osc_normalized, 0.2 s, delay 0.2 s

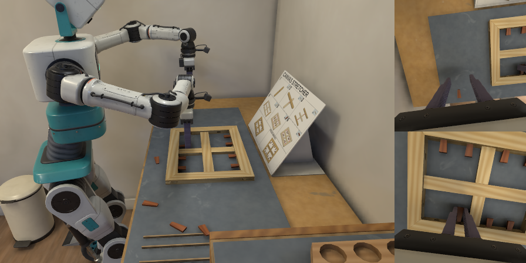R 443 -126 29, 0 0 -100, -27 -96 0, 19. L 540 160 153, 0 0 -100, -23 -97 0, 58. Base. Camera 178 -1150 613, 26 86 -45, 95 -30 -3

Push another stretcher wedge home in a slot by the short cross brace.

[-0.025, 0.006, 0.000, 0.000, 0.000, 0.000, 0.72, 0.000, 0.000, 0.000, 0.000, 0.000, 0.000, 0.09, 0.000, 0.000, 0.000]
